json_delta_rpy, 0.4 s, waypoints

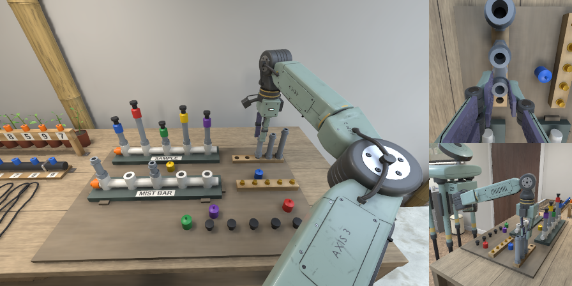R 791 -172 136, 0 0 -100, -100 -3 0, 18. Base. Head 0 35. Camera 244 0 488, 81 0 -58, 0 -100 0

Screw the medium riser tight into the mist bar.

{"arm": {"position": {"x": -30.1, "y": 39.9, "z": 50.0}, "rotation": {"roll": 0.0, "pitch": -0.1, "yaw": 23.2}, "grip": 0.13}, "base": {"forward": -0.4, "left": 0.1, "turn_left": 0.0}, "head": {"pan": 0.1, "tilt": -0.1}}
